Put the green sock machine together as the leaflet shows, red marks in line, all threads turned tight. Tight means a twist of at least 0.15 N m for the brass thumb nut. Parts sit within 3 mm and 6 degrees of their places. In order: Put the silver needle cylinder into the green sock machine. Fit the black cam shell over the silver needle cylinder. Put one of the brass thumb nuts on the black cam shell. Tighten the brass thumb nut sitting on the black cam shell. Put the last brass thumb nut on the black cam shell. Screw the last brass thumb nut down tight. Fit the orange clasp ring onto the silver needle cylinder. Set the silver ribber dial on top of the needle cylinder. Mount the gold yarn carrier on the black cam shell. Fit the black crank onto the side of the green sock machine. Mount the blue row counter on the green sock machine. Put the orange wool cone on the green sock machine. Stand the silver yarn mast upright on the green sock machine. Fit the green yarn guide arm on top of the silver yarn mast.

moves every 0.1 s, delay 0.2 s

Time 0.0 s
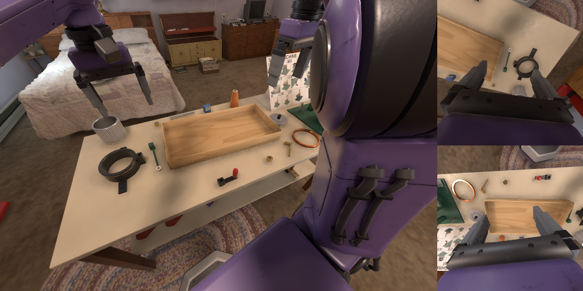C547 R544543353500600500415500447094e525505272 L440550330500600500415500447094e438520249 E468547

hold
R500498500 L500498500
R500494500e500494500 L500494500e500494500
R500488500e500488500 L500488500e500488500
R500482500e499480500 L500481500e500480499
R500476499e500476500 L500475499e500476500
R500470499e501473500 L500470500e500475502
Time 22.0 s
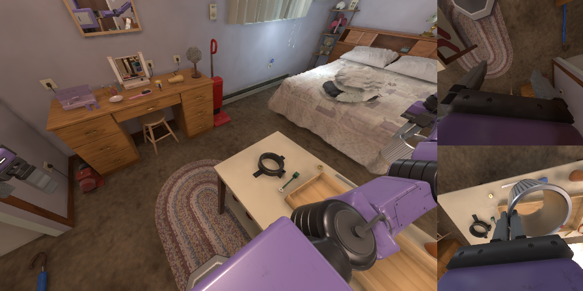C547 R667595348500600500555500416010e615574291 L380586290500600500400500491094e402514210 E468547

R500498498 L500500501 B499500440
B500500434
R499497499499501499500 L499500500 B500500428
R500497497 B500500422
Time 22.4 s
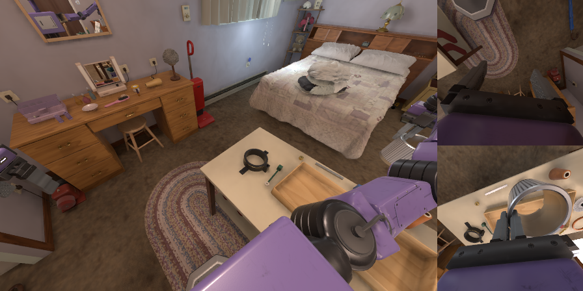C547 R667596348499600500554500416010e614574291 L379585291500600500400500491094e401515211 E468547

B500500417
L500500499 B500500415
B500500413
R499497499 B500500413
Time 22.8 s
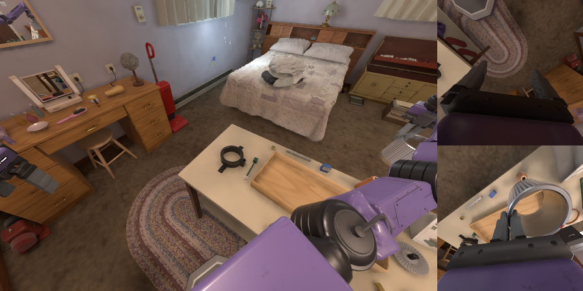C547 R667596347500600500554500416010e614574291 L380585291500600500400500491094e401515211 E468547

B500500413
B500500415
B500500418
B500500423
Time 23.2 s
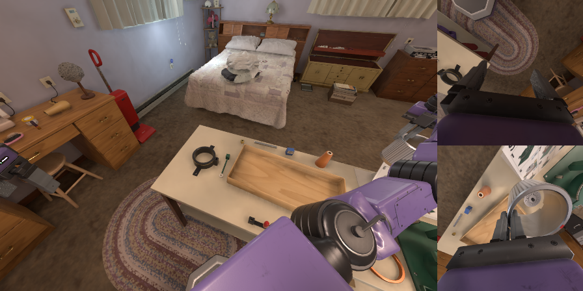C547 R668596347500600500554500416010e617574288 L380585291500600500400500491094e401514214 E468547

B500500428
R498496500 B500500434
L498500498 B500500441
B500500450
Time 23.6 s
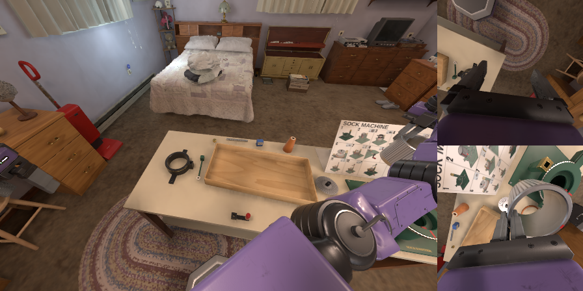C547 R668596347499600500554500416010e614574291 L380585291500600500400500491094e401515211 E468547

R498497499 B500500459
L497501498 B500500468
R497497500 B500500478
R497496500499499499500 B500500488
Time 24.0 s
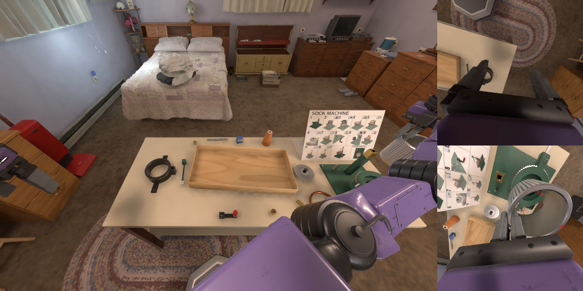C547 R667596348499600500554500416010e614574291 L380585291500600500400500491094e401514211 E468547

R497496501 L498500498
hold
R498497500
hold
